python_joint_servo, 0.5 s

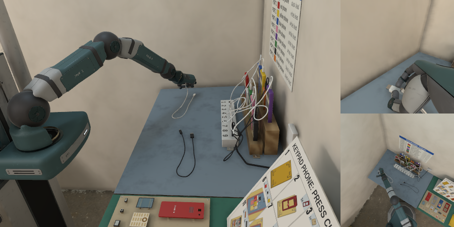R joints -58 65 64 1 49, 456 693 45, -19 55 -81, 94 35 2, 4, tips 18 33 106, 18 59 108, 6 45 64. Torso joints 624. Base. Camera 611 -655 606, -17 87 -46, 99 13 -11
arm.servo_j([-1.006, 1.136, 1.110, 0.014, 0.858])
arm.gripper.move(0.004)
arm.move_thumb(0.018, 0.033, 0.106)
arm.move_index(0.018, 0.059, 0.108)
arm.move_middle(0.006, 0.045, 0.064)
torso.move(0.624)
base.move(0.000, 0.000, 0.000)

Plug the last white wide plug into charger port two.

arm.servo_j([-0.950, 1.070, 1.179, -0.007, 0.493])
arm.gripper.move(0.000)
arm.move_thumb(0.019, 0.042, 0.102)
arm.move_index(0.020, 0.049, 0.103)
arm.move_middle(0.006, 0.045, 0.063)
